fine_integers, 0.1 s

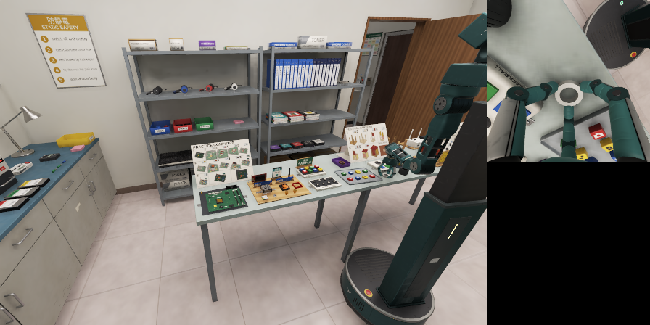R 389 -100 15, 0 0 -100, -50 87 0, 41, tips 0 -28 152, 25 15 152, -25 14 152. Base. Camera -782 1083 810, 88 -9 -46, -11 -99 -2
38870,-9969,1513,8051,-30355,20,4070,0,-2829,15202,2518,1454,15211,-2476,1430,15195,0,0,0

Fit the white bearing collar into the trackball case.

39003,-10024,3906,8052,-30358,22,2604,0,-1754,14877,1133,620,14669,-1090,695,14664,-1,0,-1
